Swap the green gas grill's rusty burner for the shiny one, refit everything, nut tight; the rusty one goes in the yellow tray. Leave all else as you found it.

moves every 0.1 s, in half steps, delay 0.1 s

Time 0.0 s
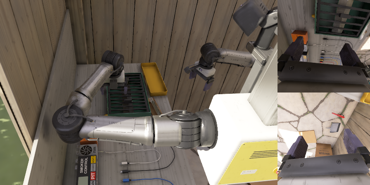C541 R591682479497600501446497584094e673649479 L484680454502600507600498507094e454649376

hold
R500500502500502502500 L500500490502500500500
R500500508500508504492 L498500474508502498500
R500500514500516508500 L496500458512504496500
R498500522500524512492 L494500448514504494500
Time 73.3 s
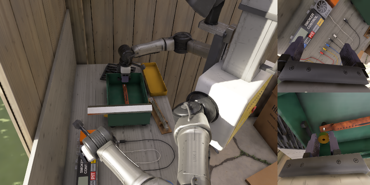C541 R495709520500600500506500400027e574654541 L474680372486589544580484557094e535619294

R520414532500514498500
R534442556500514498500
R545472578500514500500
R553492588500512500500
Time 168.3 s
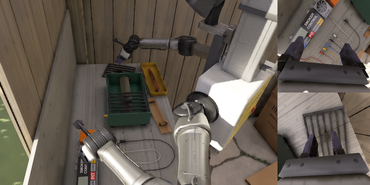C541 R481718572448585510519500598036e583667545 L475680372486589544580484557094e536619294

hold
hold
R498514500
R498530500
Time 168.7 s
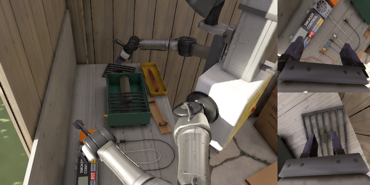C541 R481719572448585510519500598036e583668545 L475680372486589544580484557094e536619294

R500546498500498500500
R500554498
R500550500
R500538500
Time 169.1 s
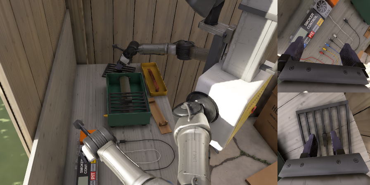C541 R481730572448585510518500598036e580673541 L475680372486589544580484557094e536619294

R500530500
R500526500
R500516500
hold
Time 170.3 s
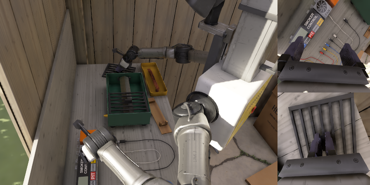C541 R481735572448585510518500598012e579676539 L475680372486589544580484557094e536619294

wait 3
R500484500
R500464500
R498428502
R498400504
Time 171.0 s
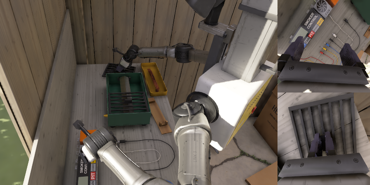C541 R481731571448585510518500598012e581672542 L475680372486589544580484557094e536619294

R498386506
R500388500
R502396484498498502500
R504406468500496502500
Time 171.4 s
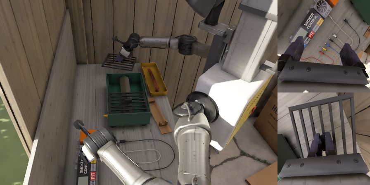C541 R481708571448585510518500598012e585661548 L475680372486589544580484557094e536619294

R510438438500492500500
R515472410500488500500
R519494396500484500500
R519498394498484500500
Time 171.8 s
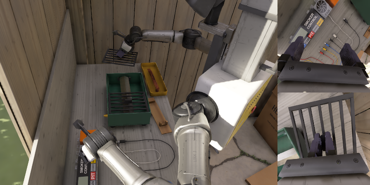C541 R484698556447585506511500599012e591658552 L475680372486589544580484557094e536619294

R519498396498486500500
R517496394500486500500e504498502
R519496394500484500500e500498500
R519496396500484502500e496500498
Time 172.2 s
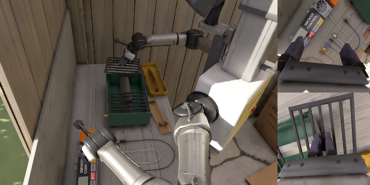C541 R489698533447585500500500600012e592658552 L475680372486589544580484557094e535619294

R519508402498486500500e490508494
R515516410498486500500e488512492
R510524438500488500500e490516492
R506526468500492500500e494516494
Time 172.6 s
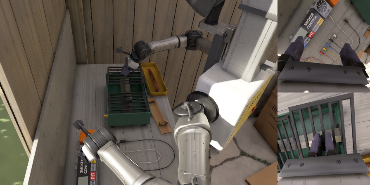C541 R492701513447585494489500599012e590661551 L475680372486589544580484557094e535619294

R504516490e500510498
Re500500500
hold
R498496502
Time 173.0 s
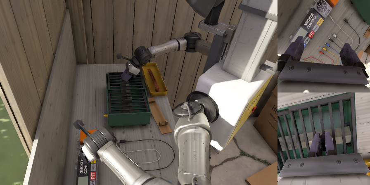C541 R493704510447585493487500599012e590662551 L475680372486589544580484557094e535619294

hold
R500500502
R500504502
R500506500
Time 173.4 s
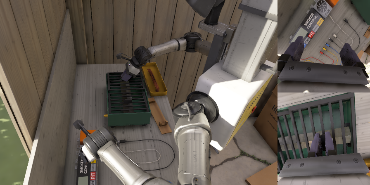C541 R493705511447585493487500599012e590662551 L475680372486589544580484557094e535619294

R500506500
R500506500
R500506502
R500506502
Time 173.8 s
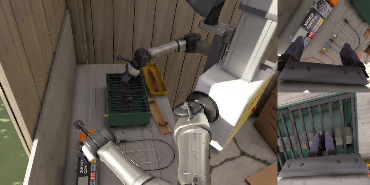C541 R493707511447585493487500599012e590664550 L475680372486589544580484557094e535619294

R500506500
R500504500
R500502500
R500500502
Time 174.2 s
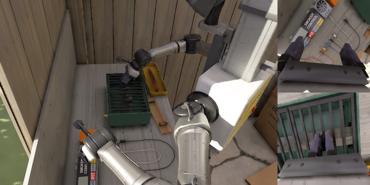C541 R493709511447585493487500599012e590665550 L475680372486589544580484557094e535619294

hold
hold
R500496500
R502496500
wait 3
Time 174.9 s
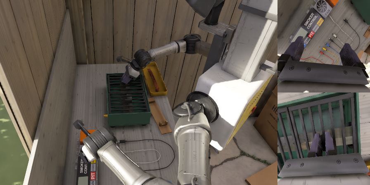C541 R493709511447585493487500599012e591665550 L475680372486589544580484557094e535619294

R498500502500500500524
hold
hold
R500500500
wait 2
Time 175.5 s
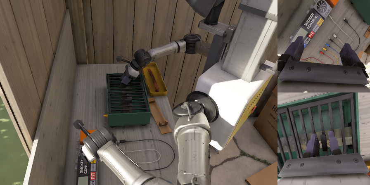C541 R493709511447585493487500599036e590665550 L475680372486589544580484557094e535619294

hold
hold
R500484500
R504464502500500500511
R520440510
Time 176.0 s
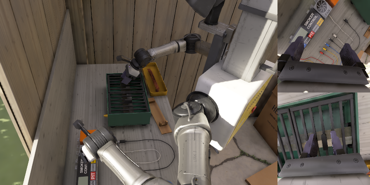C541 R493705511447585493487500599036e591663551 L475680372486589544580484557094e535619294

R540422518500500500528
R558418524
R564428526500500500525
R552448520
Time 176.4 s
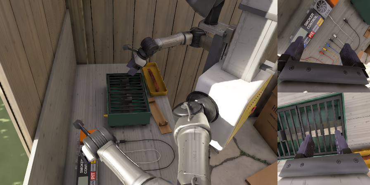C541 R504689515447584494487500599063e601654557 L475680372486589544580484557094e535619294

R534466514
R516484506
L500500500
hold
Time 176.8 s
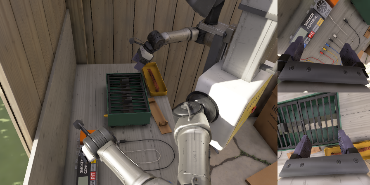C541 R509684517447584493487500599070e606652558 L475680372486589544580484557094e536619294

hold
hold
hold
hold
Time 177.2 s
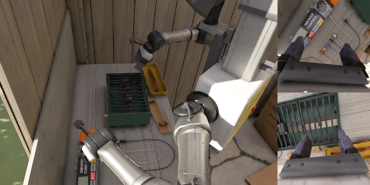C541 R509684517447585493487500599070e606652558 L475680372486589544580484557094e535619294

hold
hold
hold
hold
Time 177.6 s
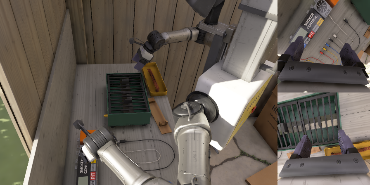C541 R509684517447585493487500599070e606652558 L475680372486589544580484557094e535619294

done
